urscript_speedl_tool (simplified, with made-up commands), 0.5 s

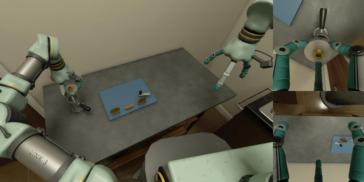R 353 363 386, 0 100 -1, -100 0 5, 142, tips 0 -82 147, 71 41 147, -71 41 147. L -305 524 418, 0 100 0, 8 0 -100, 60, tips 0 37 146, 32 -19 146, -35 -20 146. Base. Camera 697, 3 78 62, 100 -4 0

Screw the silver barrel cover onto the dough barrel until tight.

right: speedl(in_tool([-0.001, 0.000, 0.000, 0.00, 0.00, 0.00]), a=5)
right: rq_move(0)
right: set_thumb([0.000, 0.000, 0.000])
right: set_index([0.000, 0.000, 0.000])
right: set_middle([0.000, 0.000, 0.000])
left: speedl(in_tool([-0.008, 0.003, 0.003, 0.00, 0.00, -0.02]), a=5)
left: rq_move(174)
left: set_thumb([0.000, 0.000, 0.000])
left: set_index([0.000, 0.000, 0.000])
left: set_middle([0.000, 0.000, 0.000])
set_base([0.000, 0.000, 0.000])
